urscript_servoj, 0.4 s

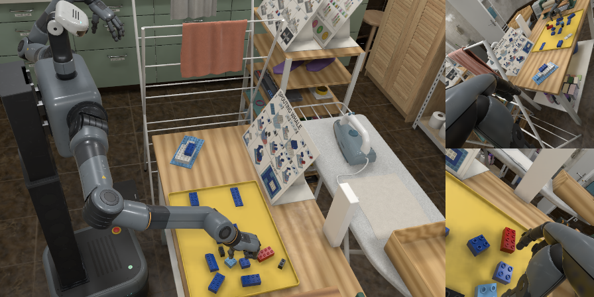R joints -33 85 4 100 64 -28 30, 439 -611 875, 0 1 -100, 96 -28 0, 49, tips 17 2 124, 28 91 125, 6 43 75, -13 41 66. L joints -29 63 78 132 125 -106 -20, 280 410 1205, 0 0 -100, -66 75 0, 96, tips 17 13 122, 29 -106 123, 6 -107 125, -18 -107 121. Torso joints 686. Base. Camera -72 -1281 2129, 37 63 -68, 89 -44 7
servoj([-0.5845, 1.4754, 0.0722, 1.7380, 1.1130, -0.4956, 0.5175]) # right
rq_move(124) # right
set_thumb([0.017, 0.002, 0.124]) # right
set_index([0.028, 0.091, 0.125]) # right
set_middle([0.006, 0.043, 0.075]) # right
set_ring([-0.013, 0.041, 0.066]) # right
servoj([-0.4995, 1.0974, 1.3593, 2.2953, 2.1767, -1.8500, -0.3500]) # left
rq_move(0) # left
set_thumb([0.017, 0.013, 0.122]) # left
set_index([0.029, -0.106, 0.123]) # left
set_middle([0.006, -0.107, 0.125]) # left
set_ring([-0.018, -0.107, 0.121]) # left
set_torso([0.686])
set_base([0.000, 0.000, 0.0000])

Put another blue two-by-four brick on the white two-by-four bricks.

servoj([-0.4445, 1.4618, -0.0383, 1.5248, 1.2511, -0.4856, 0.3891]) # right
set_thumb([0.017, 0.001, 0.124]) # right
set_index([0.027, 0.091, 0.125]) # right
servoj([-0.5001, 1.0956, 1.3599, 2.2956, 2.1763, -1.8510, -0.3514]) # left
set_base([0.000, 0.000, -0.0003])
